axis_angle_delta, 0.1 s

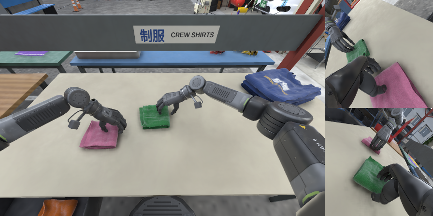R 534 -20 839, 0 22 -98, -4 97 22, 49, tips 15 15 124, 21 78 125, 4 79 125, -12 79 122, -27 82 109. L 422 235 838, -1 16 -99, -6 99 16, 49, tips 15 -15 124, 22 -79 125, 4 -79 125, -13 -79 122, -28 -81 109. Base. Head 0 45. Camera 102 1 1361, 66 0 -75, 0 -100 0

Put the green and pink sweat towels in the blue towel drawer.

right position: 0.0 0.0 -1.5; gripper: 4.9; thumb: 0.0 0.0 0.0; index: 0.0 -0.1 0.0; middle: 0.0 0.0 0.0; ring: 0.0 0.0 0.0; little: 0.0 -0.1 0.0
left position: 0.0 0.0 -1.5; rotation: -0.11 -0.99 -0.05 0.1; gripper: 4.9; thumb: 0.0 0.0 0.0; ring: 0.0 0.0 0.0; little: 0.0 0.0 0.0
base: 0.0 0.0 0.0
